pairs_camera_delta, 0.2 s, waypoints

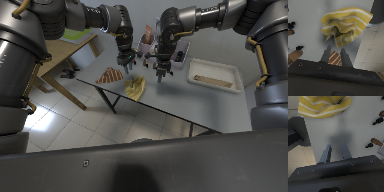R 95 -109 588, 0 53 85, 18 -84 52, 31. L -99 -169 626, 0 53 85, -54 72 -45, 32. Base. Head -5 58. Camera 559, 0 -53 -85

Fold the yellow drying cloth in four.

R: position x=-17 y=+19 z=-6 rotation rx=+0.0 ry=+2.1 rz=+3.4 | L: position x=-8 y=+3 z=+3 rotation rx=+0.0 ry=+4.5 rz=+7.2 | base forward=+0 left=+0 turn_left=+0.0 | head pan=-0.1 tilt=+0.0
